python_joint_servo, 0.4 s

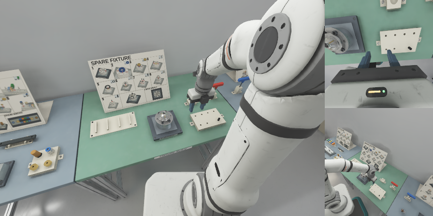R joints 4 6 127 1 48 -21, 434 -21 982, -1 1 -100, 29 -96 -1, 49. Torso joints 462. Camera 1 150 1489, 65 0 -76, 0 -100 0
arm.servo_j([0.062, 0.098, 2.210, 0.012, 0.841, -0.363])
arm.gripper.move(0.049)
torso.move(0.462)

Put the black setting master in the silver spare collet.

arm.servo_j([0.302, 0.180, 2.165, -0.002, 0.803, -0.595])
arm.gripper.move(0.025)
